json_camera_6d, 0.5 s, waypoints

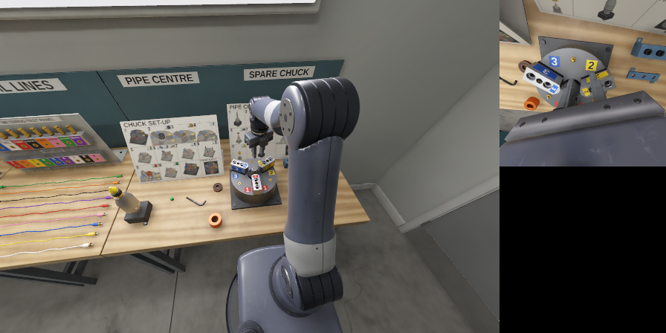R 37 -58 741, -1 65 76, 87 -38 33, 28. Base. Head -5 50. Camera 699, 0 -64 -77
{"arm": {"position": [0.037, -0.058, 0.741], "rotation": [-0.498, -0.663, 0.559, 0.867, -0.377, 0.326], "gripper": 0.028}, "base": [0.000, 0.000, 0.000], "head": [-0.088, 0.874]}

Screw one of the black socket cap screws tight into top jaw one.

{"arm": {"position": [0.160, -0.076, 0.803], "rotation": [0.428, -0.692, 0.582, 0.904, 0.326, -0.277], "gripper": 0.028}, "base": [0.000, 0.000, 0.000], "head": [-0.089, 0.874]}
